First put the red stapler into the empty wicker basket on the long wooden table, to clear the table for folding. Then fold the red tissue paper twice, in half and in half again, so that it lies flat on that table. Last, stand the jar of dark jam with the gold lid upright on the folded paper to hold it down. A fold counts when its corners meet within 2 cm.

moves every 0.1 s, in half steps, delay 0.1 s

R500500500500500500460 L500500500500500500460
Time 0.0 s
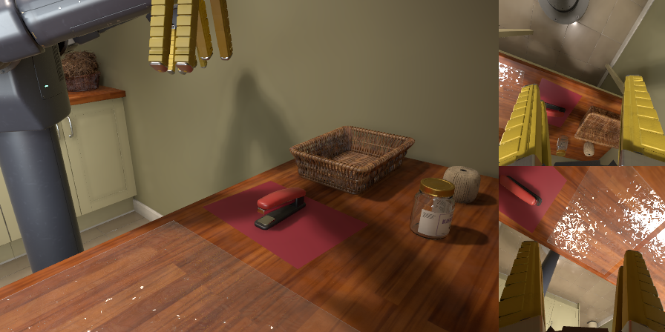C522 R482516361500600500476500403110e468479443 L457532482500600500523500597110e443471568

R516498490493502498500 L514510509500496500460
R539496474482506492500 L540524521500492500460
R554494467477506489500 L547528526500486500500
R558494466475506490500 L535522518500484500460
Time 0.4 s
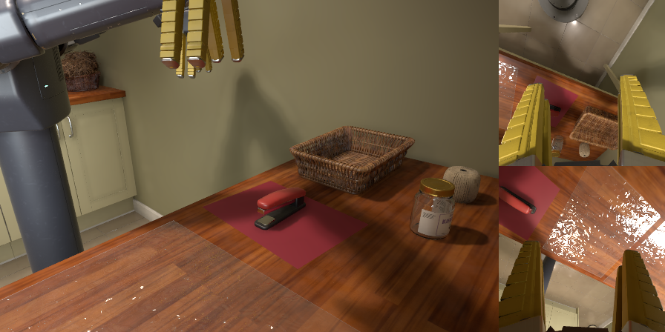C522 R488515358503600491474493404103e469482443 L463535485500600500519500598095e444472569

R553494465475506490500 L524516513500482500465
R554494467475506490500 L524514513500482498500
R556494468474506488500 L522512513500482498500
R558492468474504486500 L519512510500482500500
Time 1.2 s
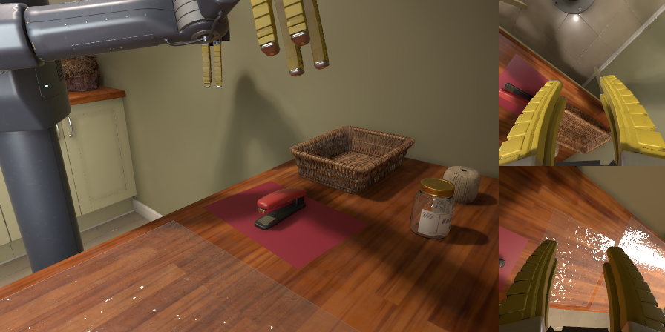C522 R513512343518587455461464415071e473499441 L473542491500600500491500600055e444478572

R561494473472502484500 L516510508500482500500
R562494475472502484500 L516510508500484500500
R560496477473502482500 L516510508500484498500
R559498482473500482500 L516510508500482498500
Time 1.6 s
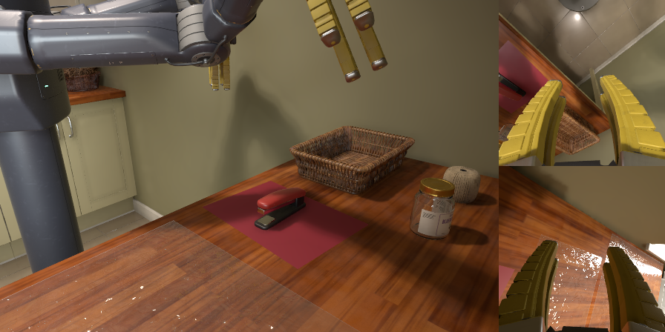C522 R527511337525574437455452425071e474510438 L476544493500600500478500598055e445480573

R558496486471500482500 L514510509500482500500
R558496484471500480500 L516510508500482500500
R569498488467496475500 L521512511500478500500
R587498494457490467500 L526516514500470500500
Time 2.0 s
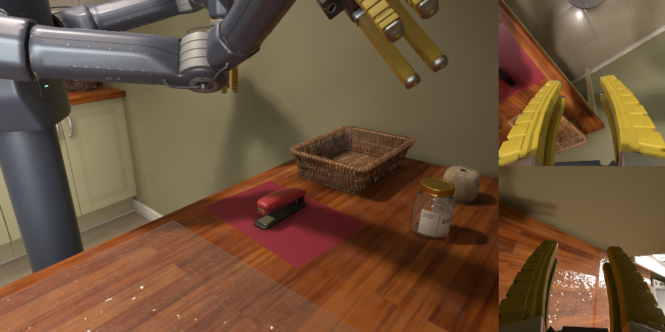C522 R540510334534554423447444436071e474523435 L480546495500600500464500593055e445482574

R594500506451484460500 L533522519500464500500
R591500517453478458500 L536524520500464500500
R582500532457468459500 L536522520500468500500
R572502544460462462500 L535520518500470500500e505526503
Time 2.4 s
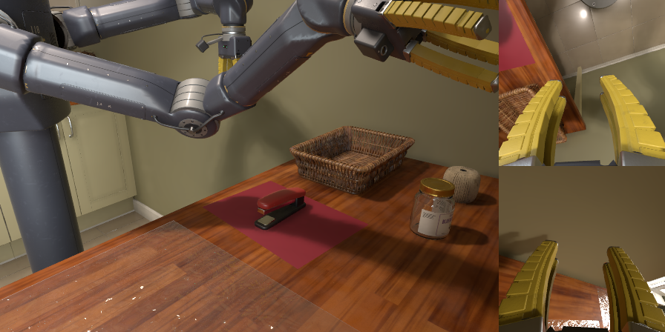C522 R560509336555515418438441448071e470545428 L487551499500600500441500581055e446486574

R565500556463456468500 L530518515500476498500
R559498568465450473500 L522514513501484498500
R553496576467444481500e455576389 L517510510502490500500
R549498585469442491500e453556357 L516510508500492500500
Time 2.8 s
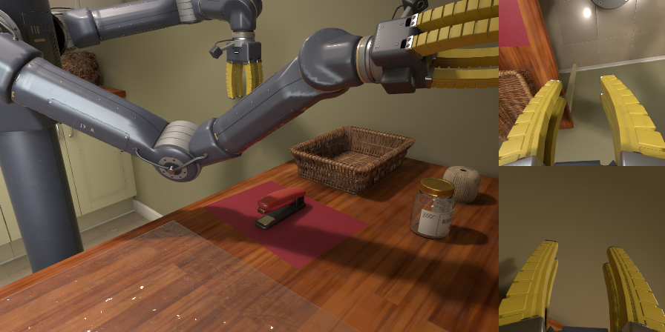C522 R574509350578481441443441443071e462565417 L493554502500600500429500570055e446490575

R535504568477454497500e464530377 L512508505500494500500
R514504534e482510434
R502500508496492501500e493502473
Re497500486
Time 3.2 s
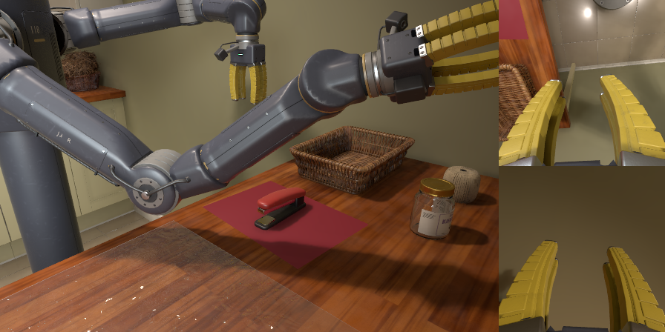C522 R580510361590473465456434439071e456572396 L495556503500600500426500568055e447491574

hold
hold
hold
R509504539489478507500
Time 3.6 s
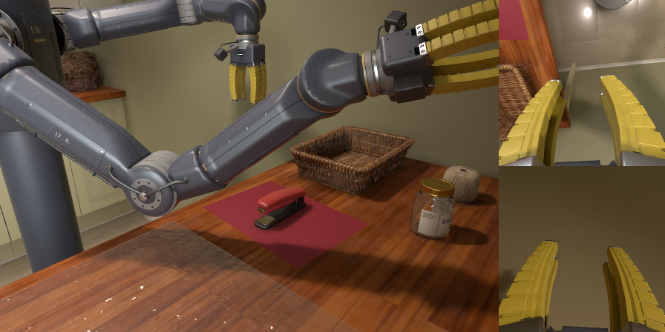C522 R580510361590473466457434439071e455572395 L495556503500600500427500568055e447491574

R516514576479456513500
R506530587476448522500
R495540590476446528500
R479552585481446533500
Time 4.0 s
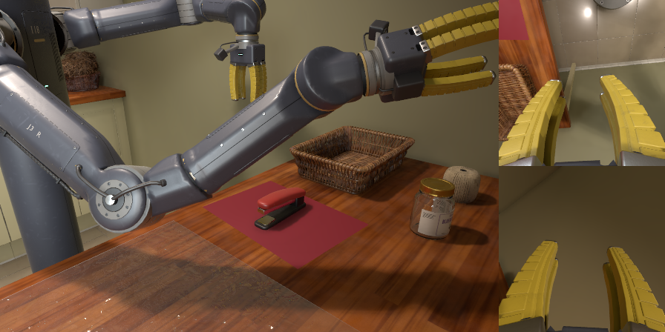C522 R582513376598481497483422440071e450568373 L495556503500600500427500568055e447491574

R467562576486450536500
R460562563492460537500
R459552545498470533500
R461544536501476531500
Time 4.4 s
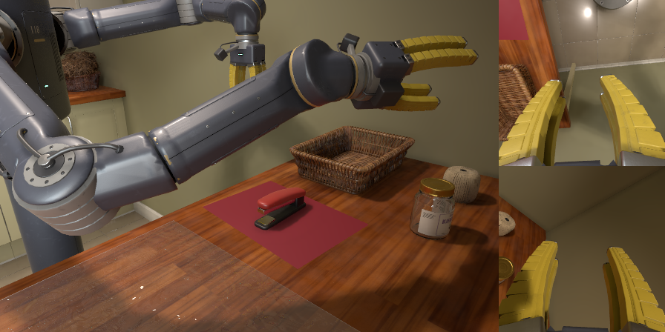C522 R575525392596506529521418447071e443551346 L495556503500600500427500568055e447491574

R463540534501480531500
R454548540503480538500
R439562547504480552500
R427568546504484561500
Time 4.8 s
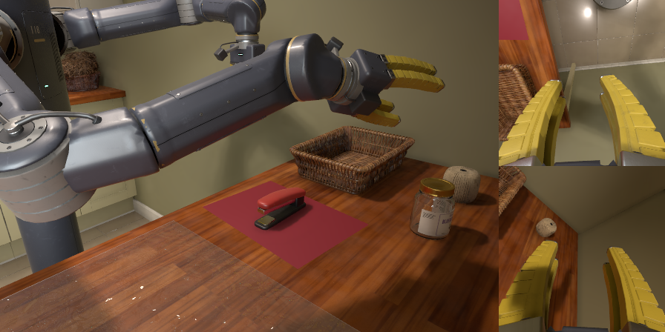C522 R565536399586530542549429450071e440541338 L495556503500600500427500568055e447491574

R420568544501490566500
R418568542499498566500
R415568539497504566500
R425558530493508557500
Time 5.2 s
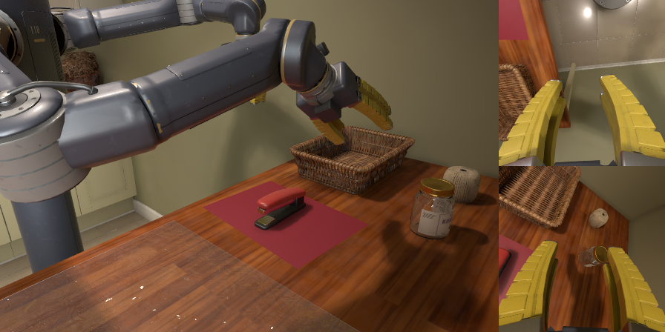C522 R548552409561564546578461452071e440533336 L495556503500600500427500568055e447491574

R440544523491510541500
R449538518491512533500
R452536516493512530500
R454534515492514529500
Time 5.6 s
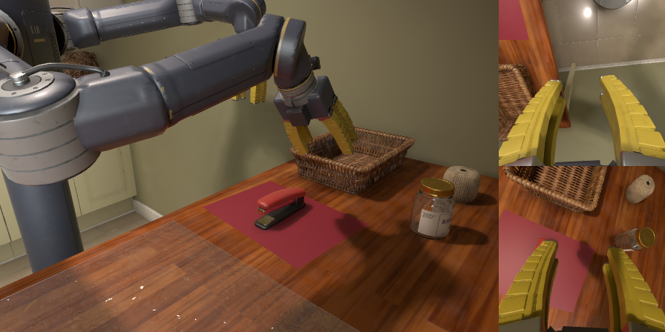C522 R534562413542582538582482446071e443529338 L495556503500600500427500568055e447491574

R452536514490516527500
R449536512490516525500
R449536510490516525500
R447538511490518525500
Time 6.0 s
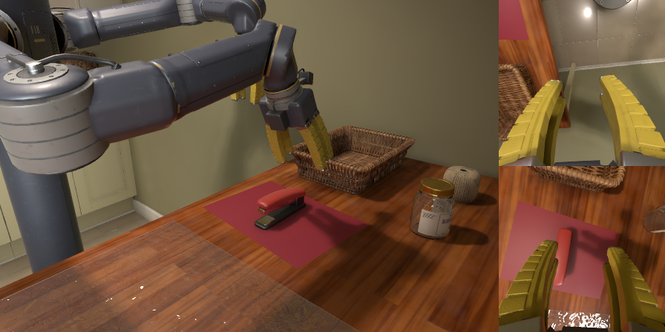C522 R524570416529592527577494437071e445527339 L495556503500600500427500568055e447491574

R443540510487520524500
R454530507488514519500
R480512503494506510500
R498502500
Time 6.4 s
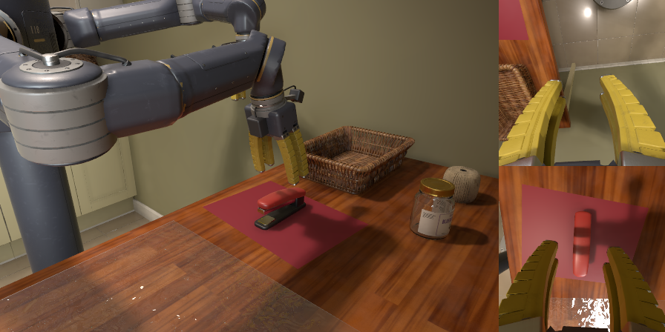C522 R513577418518597517570500428071e447526341 L495556503500600500427500568055e447491574

hold
R500500500
R504514501
R509538502500496500500
R511560504
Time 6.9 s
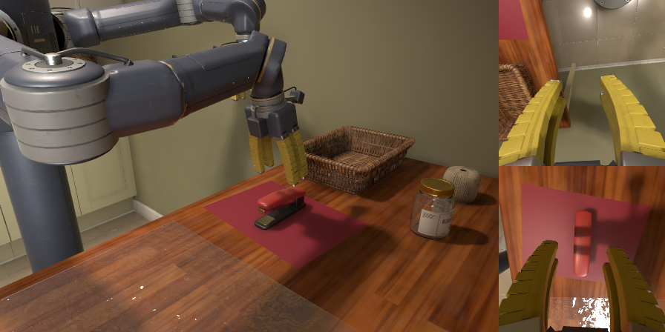C522 R514578418517597516569500428071e448526342 L495556503500600500427500568055e447491574

R509572504502496500500
R504568501
R502558500
R500542500
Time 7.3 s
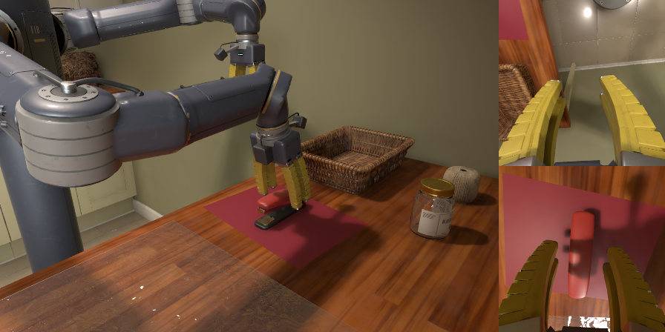C522 R515592418517597518571501430071e448534344 L495556503500600500427500568055e447491574

R500528500
R500516500
hold
hold
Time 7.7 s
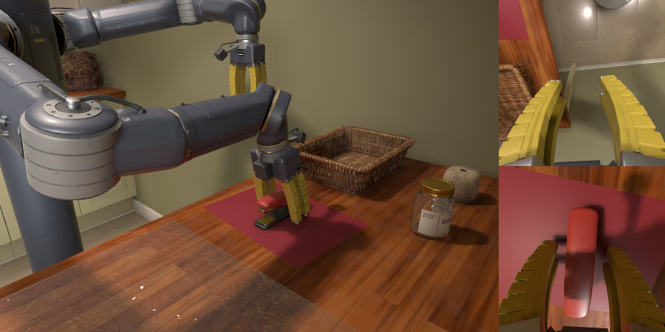C522 R516599418517597518571500430071e447537345 L495556503500600500427500568055e447491574

R500498500500500500460
R500500500500500500460
R500500500500500500460
R500500500500500500460
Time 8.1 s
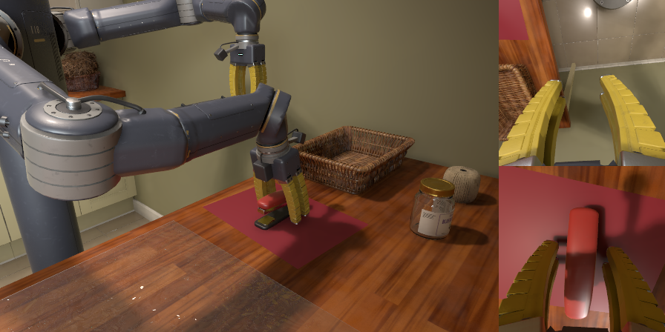C522 R515599418517597518571500430065e447537345 L495556503500600500427500568055e447491574

R500500500500500500460
R500500500500500500460
R500500500500500500467
hold
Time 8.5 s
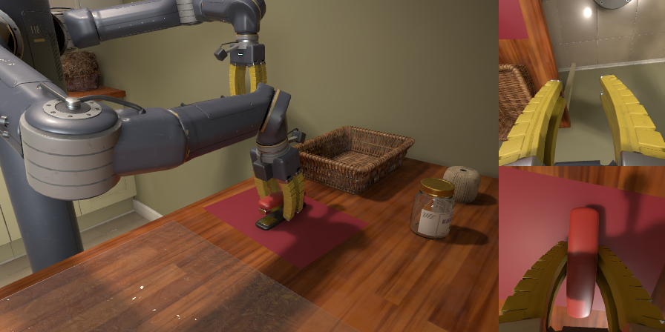C522 R515599418517597518571500430027e447537345 L495556503500600500427500568055e447491574

hold
hold
R500476500
R500444500
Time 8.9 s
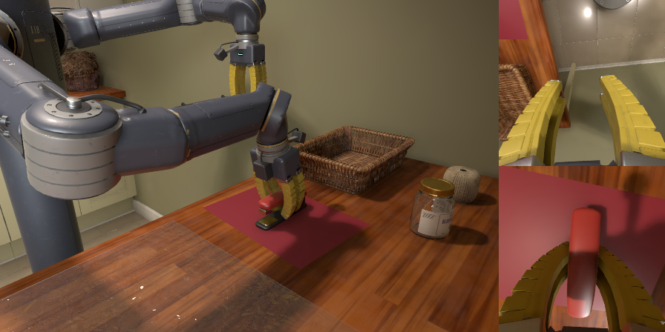C522 R515599418517597517571500430019e447537345 L495556503500600500427500568055e447491574

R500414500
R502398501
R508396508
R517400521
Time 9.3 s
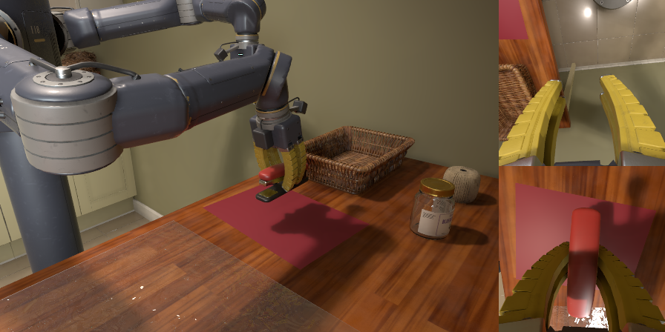C522 R516580419517597518571500430018e448529343 L495556503500600500427500568055e447491574

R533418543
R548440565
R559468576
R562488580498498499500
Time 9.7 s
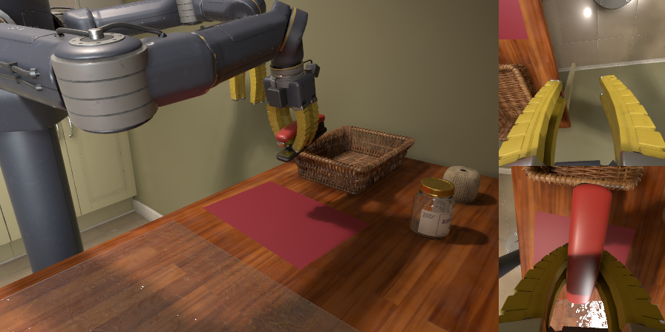C522 R524564429517597518572501430007e457520352 L495556503500600500427500568055e447491574

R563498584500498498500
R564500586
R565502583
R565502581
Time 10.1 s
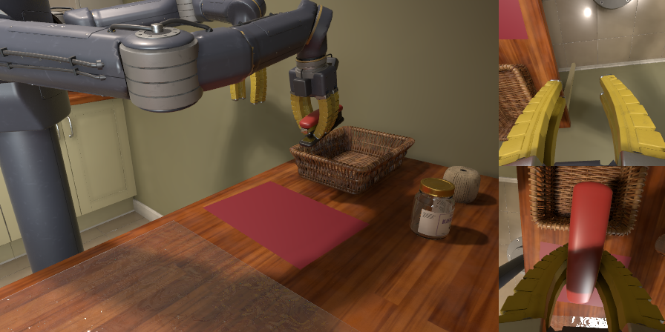C522 R538563448516597517572501431007e468519373 L495556503500600500427500568055e447491574

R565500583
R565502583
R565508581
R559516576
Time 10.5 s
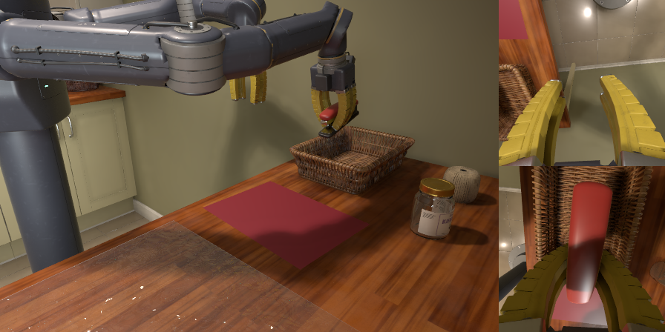C522 R552564466515597518572501431007e475518399 L495556503500600500427500568055e447491574

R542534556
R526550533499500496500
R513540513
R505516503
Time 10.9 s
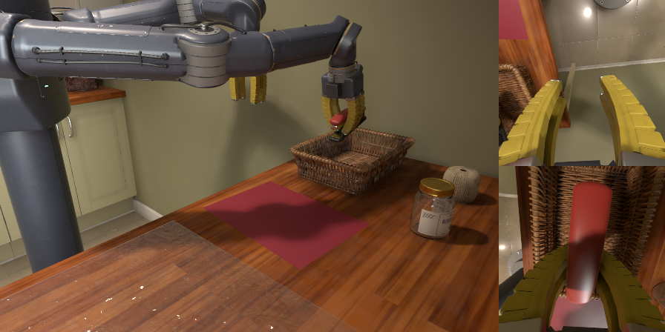C522 R560572477516597517572500431007e476518423 L495556503500600500427500568055e447491574

hold
hold
R489518490495500505500
R476534479490500511500
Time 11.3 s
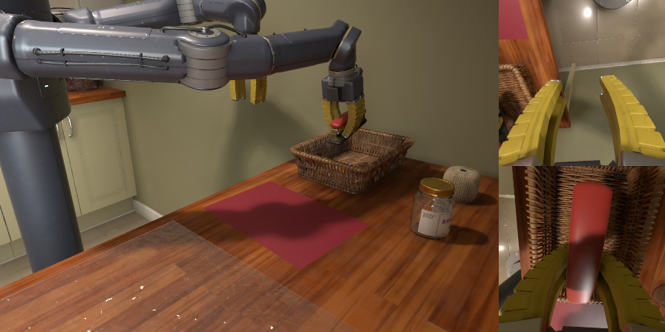C522 R560573476516597517572500431007e476520423 L495556503500600500427500568055e447491574

R474548475487500513500
R476556477485500516500
R482564486488500511500
R491562490493500506500
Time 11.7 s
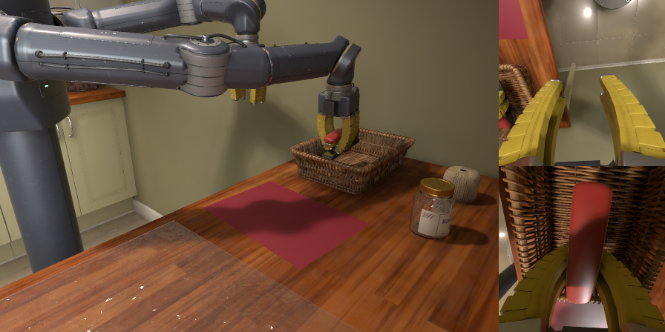C522 R555585472506600507572501431007e475523426 L495556503500600500427500568055e447491574

R497552495
R500538500
R500524500
R500514500
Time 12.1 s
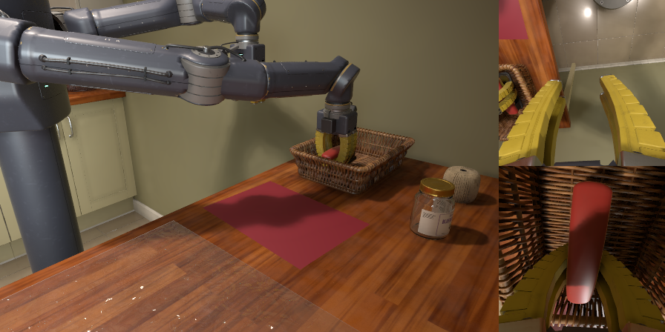C522 R554596471504600505572500431007e474529431 L495556503500600500427500568055e447491574

R500510500
R500510502500500498540
R500508502500500498540
R500506500502500500540
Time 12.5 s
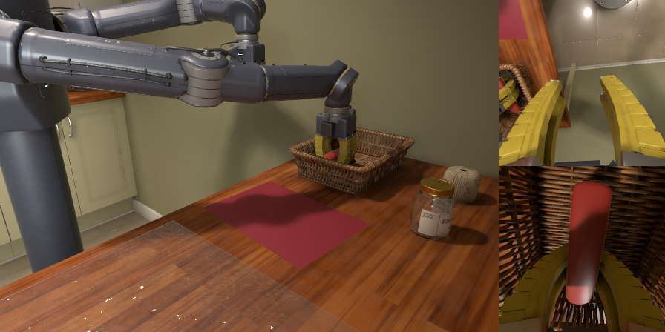C522 R554597471505600504573499431008e473530432 L495556503500600500427500568055e447491574

R501504498502500500536
hold
hold
hold
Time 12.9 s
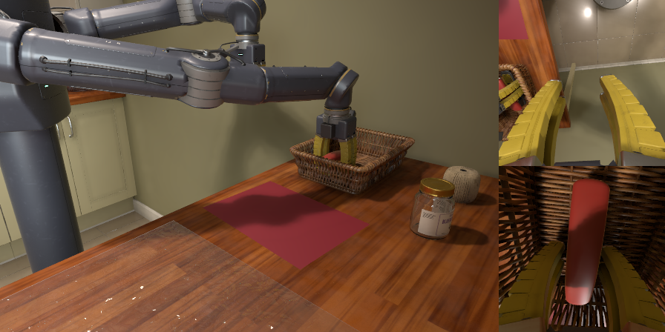C522 R554598471505600505573500431053e473530431 L495556503500600500427500568055e447491574

hold
R500474500
R500444502
R500418500e511454477
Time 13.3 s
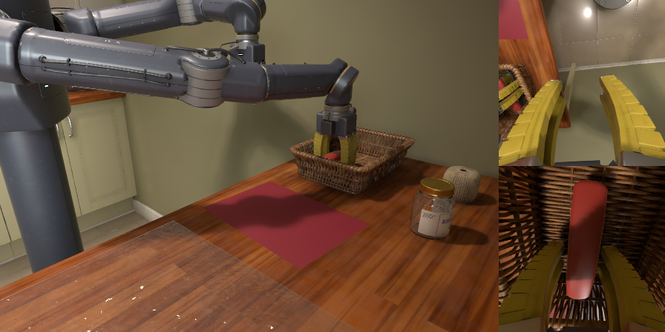C522 R554594471505600505573500431054e474530430 L495556503500600500427500568055e447491574

R498406499
R489402488
R474412479500502502500
R454444462
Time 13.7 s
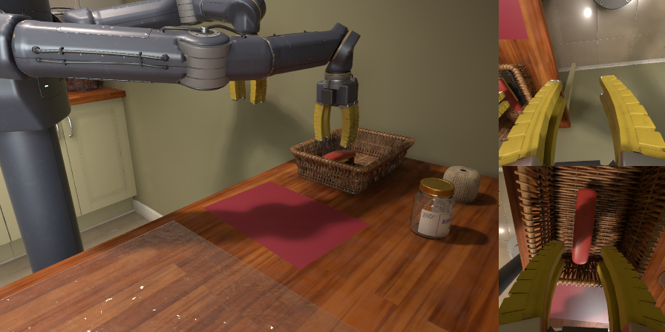C522 R552574469505600505573499431054e476520423 L495556503500600500427500568055e447491574

R436474447499502502500
R425496436497502505500
R421504435499504506500
R419506435499504506500
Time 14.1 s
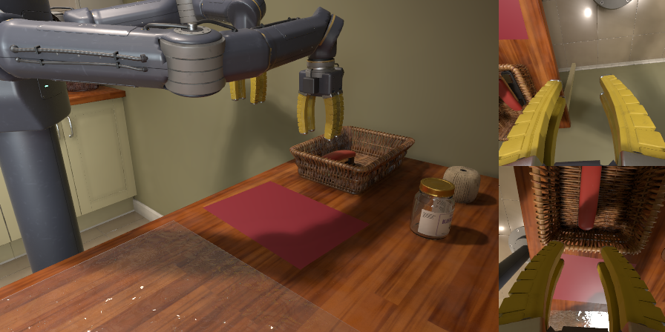C522 R538568458505600503571499430054e475518398 L495556503500600500427500568055e447491574

R418506433497504505500
R420508433497504505500
R421512435499504506500
R423526436498504507500
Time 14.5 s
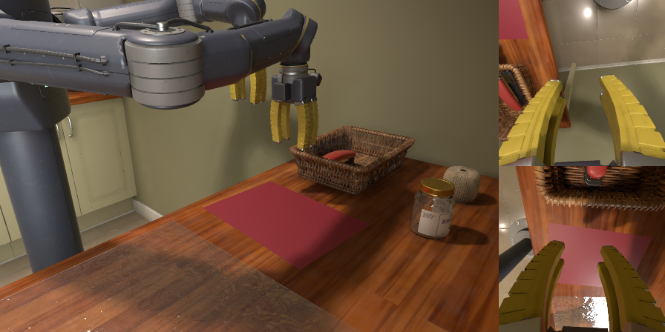C522 R521569443504600502569499428054e469518375 L495556503500600500427500568055e447491574

R428542441
R441564452499502504500
R457584465499502504500
R474590479499502504500
